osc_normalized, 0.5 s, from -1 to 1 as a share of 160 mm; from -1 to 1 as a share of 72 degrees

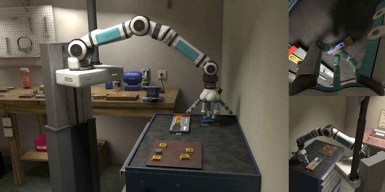R 659 328 42, -1 -1 -100, 53 -85 0, 24, tips 0 -20 146, 112 -36 130, 12 16 145, -12 16 146, -110 -36 132. Camera 1315 -916 475, -64 73 -22, 75 66 -3

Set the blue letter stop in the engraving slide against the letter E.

[0.006, 0.006, -0.032, 0.000, 0.000, 0.000, 0.64, 0.000, 0.000, 0.000, 0.000, 0.000, 0.000, 0.000, 0.000, 0.000, 0.000, 0.000, 0.000, -0.013, -0.003, -0.012]
